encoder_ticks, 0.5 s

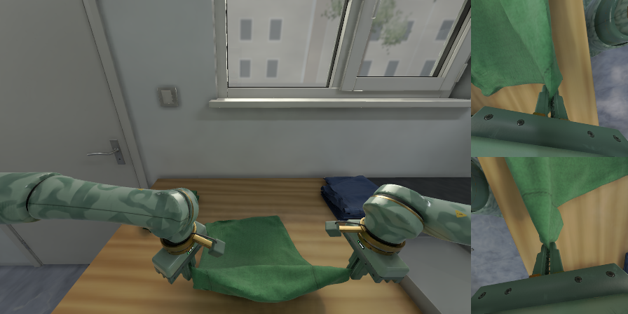R joints 109 67 -105 126 -123 97 -61, 410 -289 99, 6 0 -100, 100 0 6, 4. L joints 110 34 -107 121 116 -90 173, 414 114 94, 6 -1 -100, -86 50 -5, 6. Torso joints 288. Base. Head 0 25. Camera 178 0 516, 91 0 -42, 0 -100 0
3287,2815,854,3487,649,3153,1359,4,3299,2434,835,3422,3363,1022,4013,6,288,0,0,2048,2048,2334

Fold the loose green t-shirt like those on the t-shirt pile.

3286,2825,847,3504,663,3172,1354,4,3326,2426,798,3440,3387,1059,4014,7,288,0,0,2048,2048,2334
